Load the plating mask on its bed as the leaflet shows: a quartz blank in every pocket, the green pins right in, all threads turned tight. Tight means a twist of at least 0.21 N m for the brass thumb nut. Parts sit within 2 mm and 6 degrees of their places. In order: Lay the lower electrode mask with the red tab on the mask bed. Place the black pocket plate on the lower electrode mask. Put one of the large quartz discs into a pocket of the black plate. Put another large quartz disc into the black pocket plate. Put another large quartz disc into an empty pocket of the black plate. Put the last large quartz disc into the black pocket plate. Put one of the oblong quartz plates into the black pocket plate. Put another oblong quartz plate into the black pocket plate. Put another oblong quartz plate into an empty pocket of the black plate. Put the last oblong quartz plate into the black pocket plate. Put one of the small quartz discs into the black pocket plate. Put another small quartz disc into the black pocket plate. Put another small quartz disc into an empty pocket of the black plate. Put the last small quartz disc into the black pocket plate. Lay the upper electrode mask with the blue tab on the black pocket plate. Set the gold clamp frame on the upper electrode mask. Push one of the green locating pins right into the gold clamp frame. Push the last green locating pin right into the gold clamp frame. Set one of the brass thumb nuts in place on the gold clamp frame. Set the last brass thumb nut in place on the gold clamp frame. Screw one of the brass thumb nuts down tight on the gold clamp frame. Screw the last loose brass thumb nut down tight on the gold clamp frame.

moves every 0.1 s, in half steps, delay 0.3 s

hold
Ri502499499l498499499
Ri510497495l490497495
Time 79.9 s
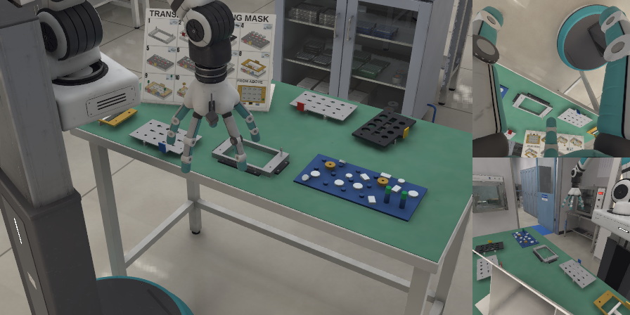C534 R481656496500600500439500579158t500410647i585472647m553573647r447573647l415472647e417534549

Ri519494489l481494489
Ri518494489l482494489
Ri516495489l484495489
Ri512496491l488496491
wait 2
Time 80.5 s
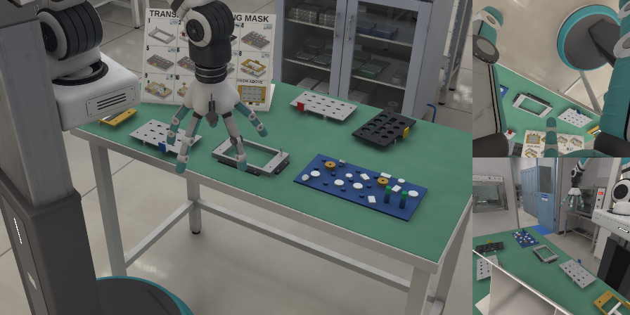C534 R481656496500600500439500579158t500410647i605466635m553573647r447573647l395466635e417534549

hold
B501496500
B503487500
R501500498 B505473500
B507461501
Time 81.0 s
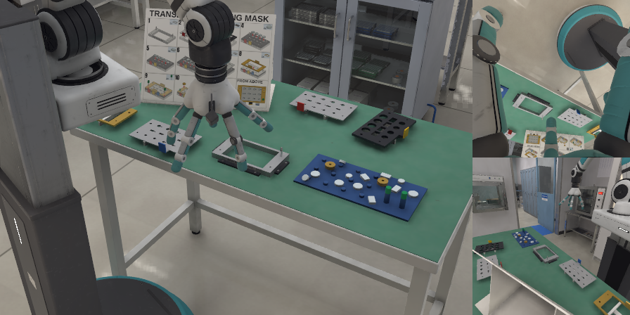C534 R481656496500600500439500579158t500410647i613463629m553573647r447573647l387463629e417534548

B509451501
B511444501
R502500501 B512439501
B512439501
B511442500
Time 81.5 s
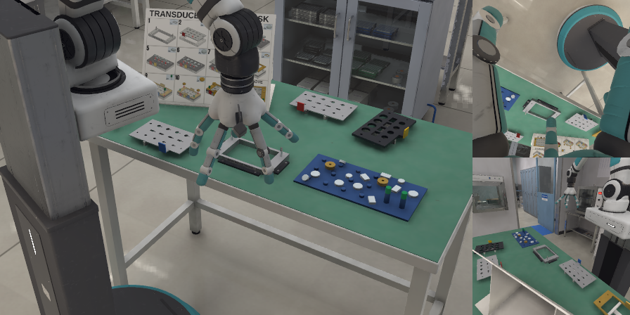C534 R498656481500600500439500579158t500410647i613463629m553573647r447573647l387463629e434534533

B510448500
B508456501
B506466501
B504479500
B502492500
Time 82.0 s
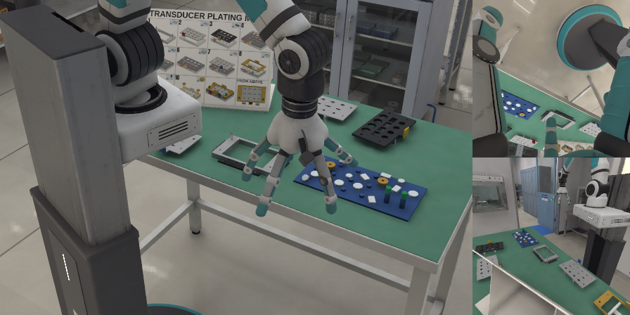C534 R522656461500600500438500579158t500410647i613463629m553573647r447573647l387463629e457534514

hold
hold
hold
hold
hold
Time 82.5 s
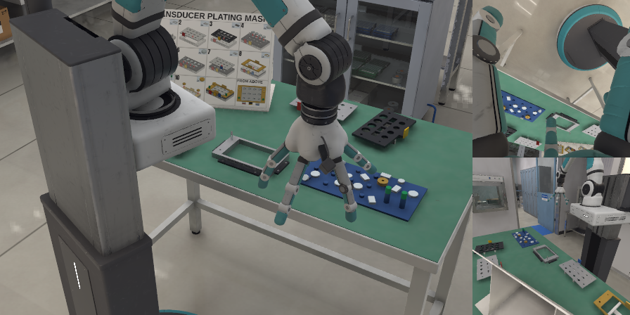C534 R525655458500600500438500579158t500410647i613463629m553573647r447573647l387463629e461534510

hold
hold
hold
R499504502
R500516500e500518500
R500532500e500536500
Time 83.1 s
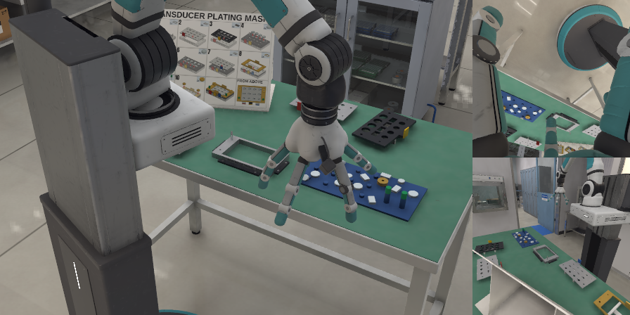C534 R526656458500600500438500579158t500410647i613463629m553573647r447573647l387463629e462534510

R499544502e501544498
R499550502e505542497
R499546502e503540497
R500538500e500540500
R500530500e496540505
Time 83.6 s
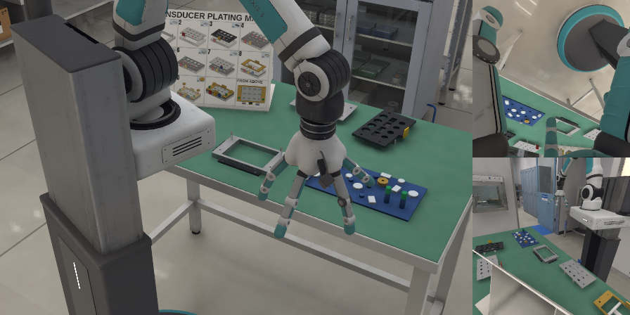C534 R526666458500600500438500579158t500410647i613463629m553573647r447573647l387463629e463542509

R500520500e493532505
hold
hold
hold
R499500502
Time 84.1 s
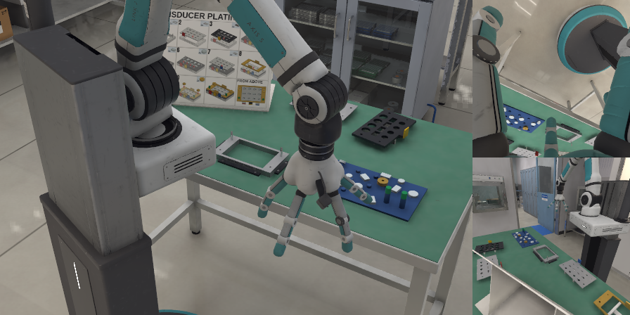C534 R526673458500600500438500579158t500410647i613463629m553573647r447573647l387463629e462551510

hold
R503496513500502500500t500504500m498497500r502497500
R506492534500506500500t500507500m496494500r504494500
R511490564500512500500t500509500m495492500r505492500
R517496595500516500500t500510500m494492500r506492500
R520502616500520500500t500501501m499499501r501499501
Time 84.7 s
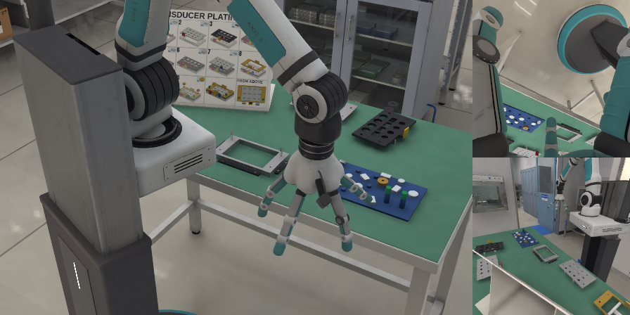C534 R526672460500600500439500579158t500412647i613463629m551571647r449571647l387463629e461550511

R522506623500522500500t500496500m500501500r500501500
R522506623500522500500t500498499m499499499r501499499
R522506623502522501500t500503499
R524506621503522500500t500506499m498497499r502497499
R524508621503522500500t500505501m499498501r501498501
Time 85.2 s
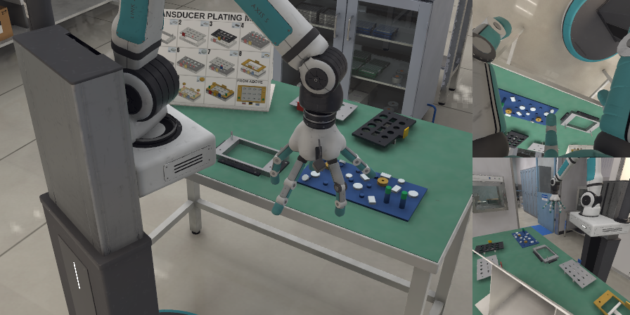C534 R532672488500600499454501589146t500418647i613463629m547565647r453565647l387463629e456549519

R524508621503522500500t500509501i498501502m496494501r504494501l502501502
R524510621503522500500t500501500i500500499m500499500r500499500l500500499
R524510621503522500500t500501500i499500500m498498500r502498500l501500500
R524510621503522500500t500497499i501500499m502503499r498503499l499500499
R526510621502522501500
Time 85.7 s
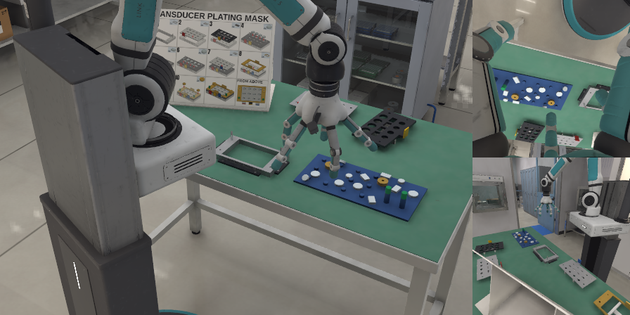C534 R538674521499600499474501596130t500427647i612464630m543559647r457559647l388464630e459549524

R526512621502522501500
R526514621503522500500t500499500
R525514620503522500500
R525514620503522500500
R526514621501522498500
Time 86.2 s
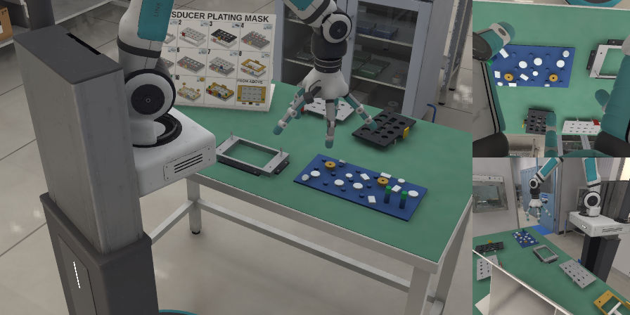C534 R545677554498600499494501600135t500425646i613464629m544561646r456561646l387464629e470552532

R528516620501522498500
R526518618503522500500
R525520617503522500500
R525520617503522500500
R525522617502520501500
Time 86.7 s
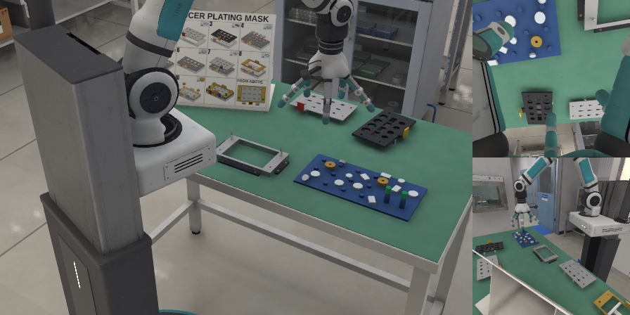C534 R552682588499600499515501599136t500424646i613464629m545561646r455561646l387464629e483560547

R527524617503520500500
R526528616501522498500
R524530614501522498500
R520536613503520500500
R511540611503520500500
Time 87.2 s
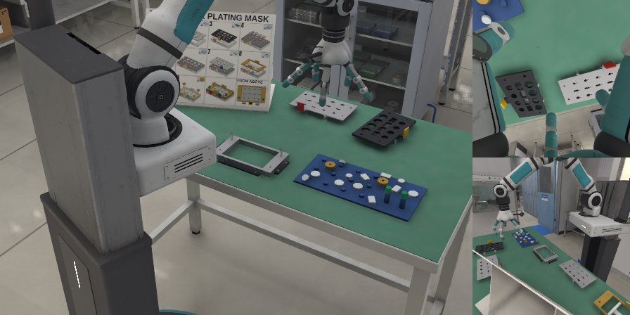C534 R559688621498600500535501594136t500424646i613464629m545561646r455561646l387464629e493575566

R502550606503520500500
R496560601503518500500
R494566579501514498500
R494564547501508498500
R497546519503504500500
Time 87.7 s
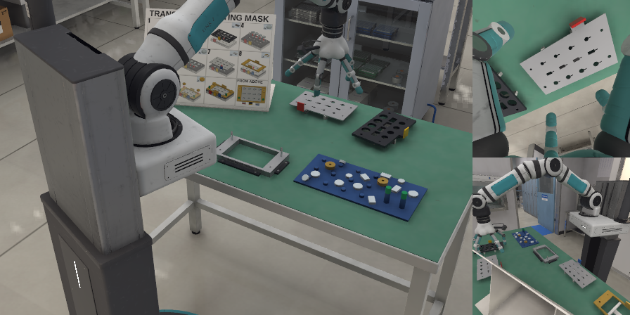C534 R562700652498600500553501585136t500424646i613464629m545561646r455561646l387464629e499601584

R500520503
hold
hold
hold
hold
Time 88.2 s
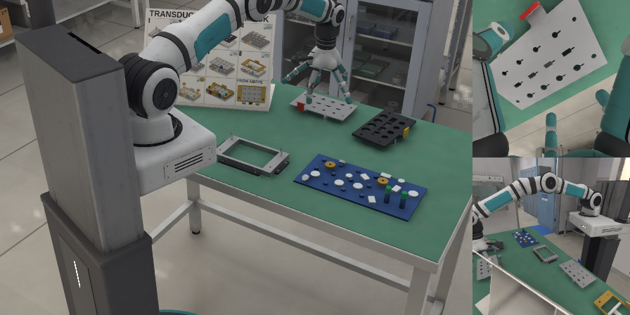C534 R561712662498600501558500582136t500424646i613464629m545561646r455561646l387464629e500612588

R499496494
hold
hold
R500496497
hold
hold
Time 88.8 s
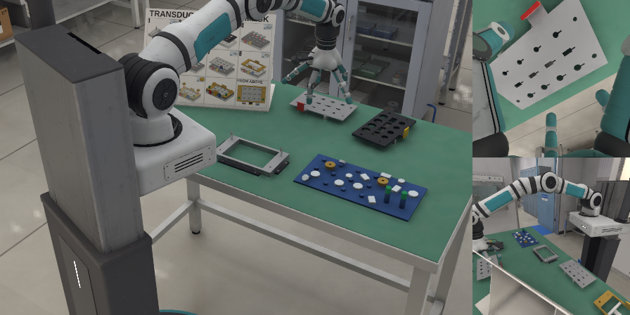C534 R561712661498600501558500582136t500424646i613464629m545561646r455561646l387464629e500611588

R498518496
R495540496
R495546496
R498536499
R498520499
hold
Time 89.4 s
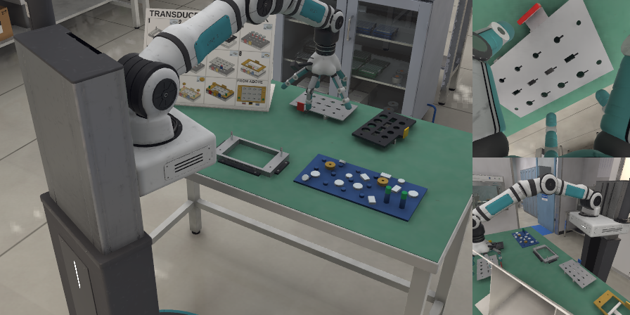C534 R560719661498600501558500582136t500424646i613464629m545561646r455561646l387464629e501615589

R498498496
hold
hold
Rt500508501i502499498m496494501r504494501l498499498
Rt500511502m495494501r505494501
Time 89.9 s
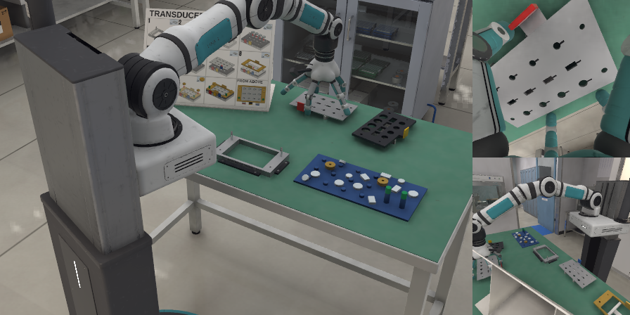C534 R560722661498600501558500582136t500424646i613464629m545561646r455561646l387464629e501617589

Rt500511502i502499498m495494501r505494501l498499498
Rt500512501i502499498m495494501r505494501l498499498
Rt500512501i502499498m496494501r504494501l498499498
Rt500512500i502499498m496493500r504493500l498499498
Ri502499498m497493500l498500498
Rt500512500i502500498r503493500l498500498
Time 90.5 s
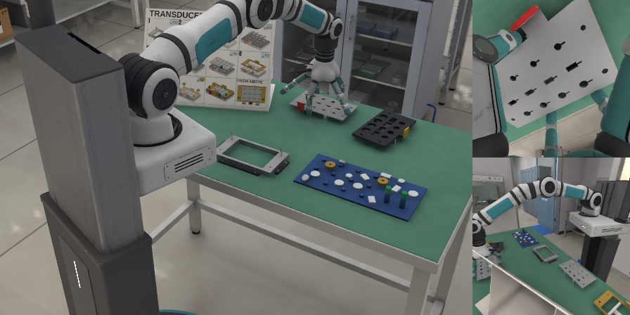C534 R560722661498600501558500582118t500435649i615462626m539556647r461556647l385462626e501617589

Ri502500498l498500498
Rt500513500i502500498r502493501l498499498
Ri502499498m498493501
hold
R500496497
R500482497
R501466490
R502454463
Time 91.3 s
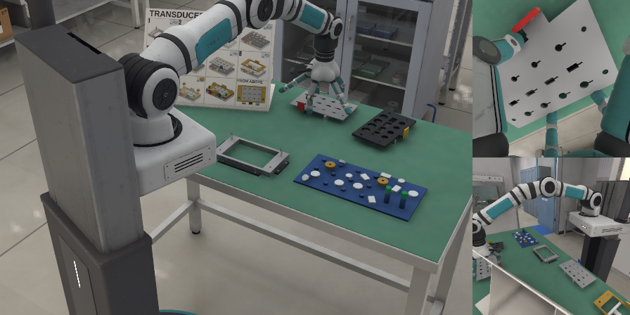C534 R560722661498600501558500582118t500437649i618461623m539556648r461556648l382462624e501617589

R500450432
R489456410
R476468401500498500500
R462478395
R455482392
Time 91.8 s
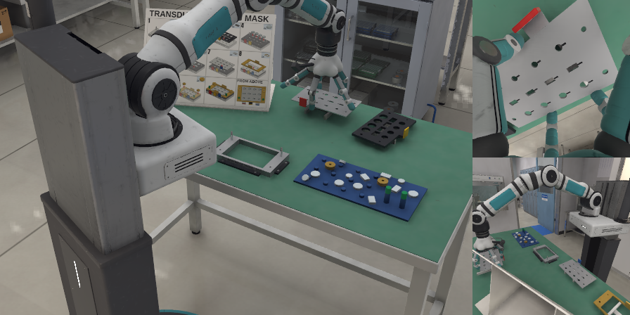C534 R560712649498600502558500582118t500437649i618461623m539556648r461556648l382462624e500599582

R452486389
R450488388499498502500
R445492391
R437494398499498502500
R424498407
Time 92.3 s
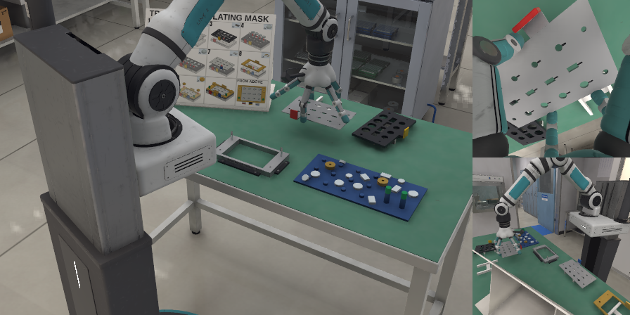C534 R548708620498600502556499583118t500437649i618461623m539556648r461556648l382462624e493576567

R413498420
R401502438497498500500
R391504453
R389508470499498502500
R392510486
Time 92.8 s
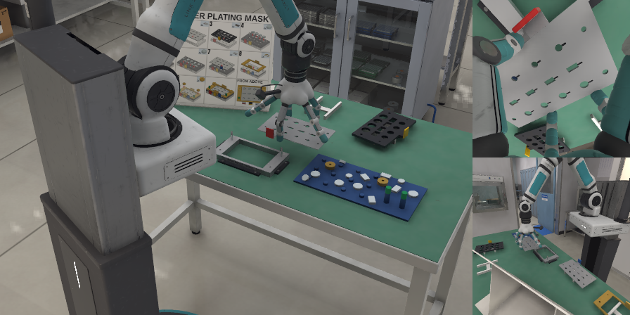C534 R526708597498600502555500583118t500437649i618461623m539556648r461556648l382462624e482563556

R414516496
R443518499
R472512500
hold
hold
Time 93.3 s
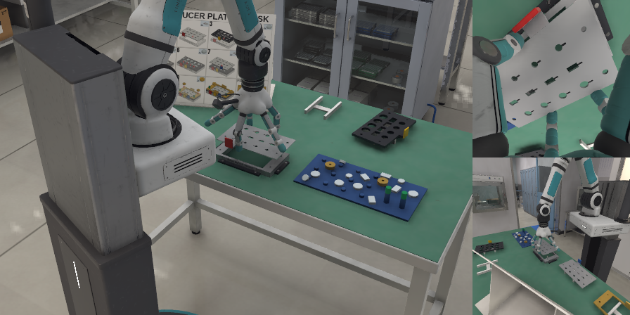C534 R501712593498600501554500584118t500437649i618461623m539556648r461556648l382462624e472559556

R498504499
R496512499
R498516499
R501512498
R500506497
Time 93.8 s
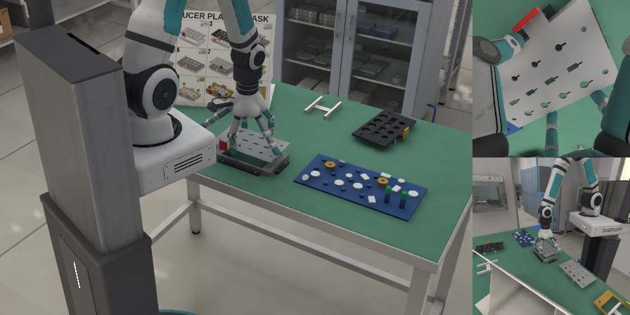C534 R499714593498600501554501584118t500437649i618461623m539556648r461556648l382462624e473560558

hold
hold
hold
hold
hold
hold
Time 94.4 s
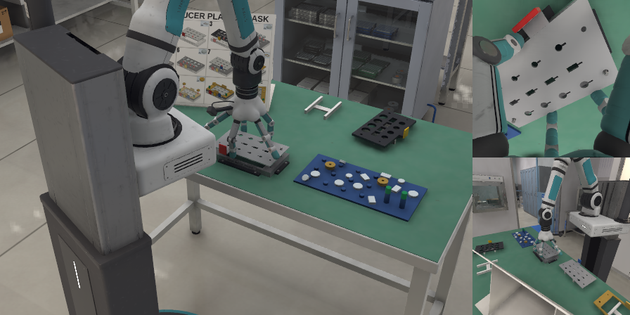C534 R499716594498600501554500584118t500437649i618461623m539556648r461556648l382462624e474561559

R501498496
R501500496
R500504497
R500506497
hold
R500498497498500499500
R500498497
hold
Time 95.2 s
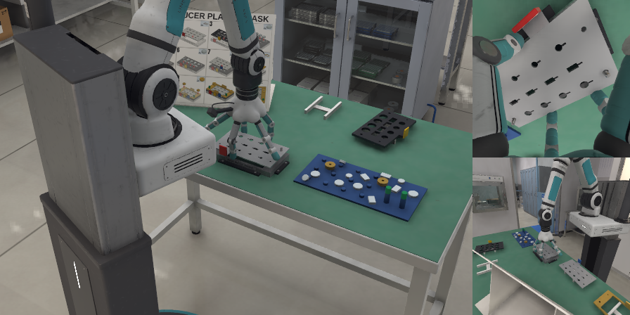C534 R500717593498600501554500584118t500437649i618461623m539556648r461556648l382462624e475562560

R500500497
R500512497
R500522497
R500516497
hold
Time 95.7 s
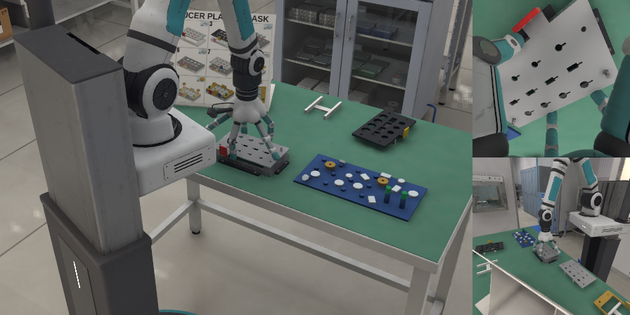C534 R500718593498600500554501584118t500437649i618461623m539556648r461556648l382462624e475562561

hold
Rt500509500m498494501r502494501
R500496497t500503500i500500499m499498500r501498500l499500499
Rt500499500m501500500r499500500l499500500
R500496497r499500500
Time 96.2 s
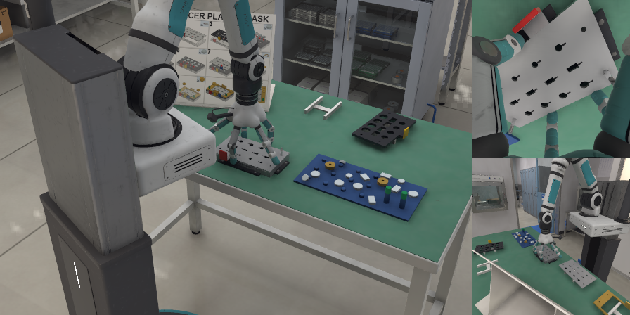C534 R500721593498600500554501584118t500437649i618461623m539557648r461557648l382462624e477564563

R500494497t500499500i502499498m501500500r499500500
R500492497t500499500m501501500r499501500
R500482497t500497500m502503500r498503500
R500470497t500492499i501500500m503504500r496504500l502500502
R500466497t500491498i497501503m503503499r496503499l503501504
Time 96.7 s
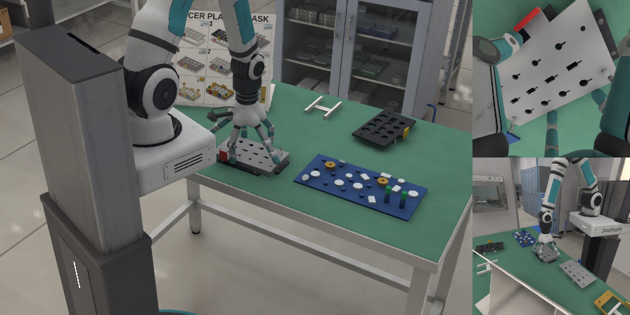C534 R500720593498600500555501584121t500435649i616462625m540558648r460558648l382462623e476563562

R500472497t500493498i497501504l504501504
R501484498i497501503l504501504
Rt500498499l502501502
Rm501500500l499500499
R500498497i501500499
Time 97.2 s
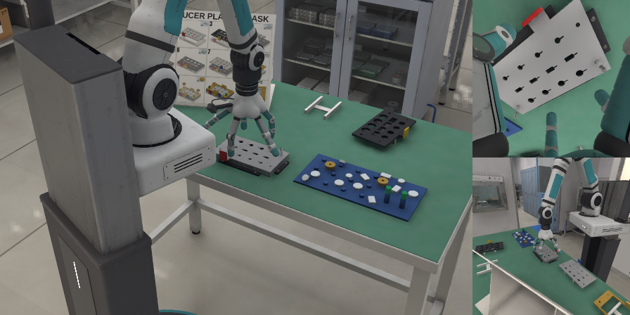C534 R500713593498600500554501584134t500425647i615462627m544561647r456561647l387463629e472559557

Rt500498500m502501500r499501500
Rt500494500m503504500r497504500
Rt500491500i504499496m505507500r495507500
Rt500490500m506509500r494508500
Rt500492500m505508500r494507500
Rt500495500
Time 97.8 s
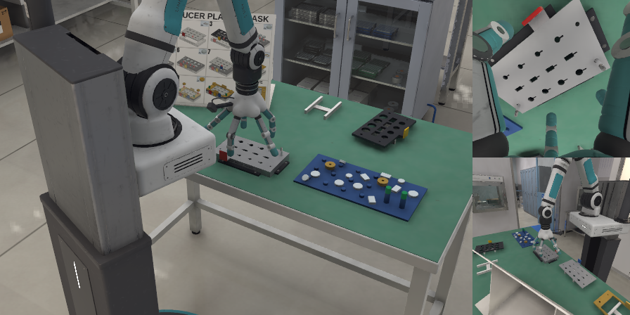C534 R500713593498600500554501584142t500420647i610464632m546564647r454564647l389464631e472559557

Ri503499497
hold
hold
R514478502502494501500t500503500i502499498m499498500r501499500l499499498
R533460507502486501500t500506500m497495500r503496500
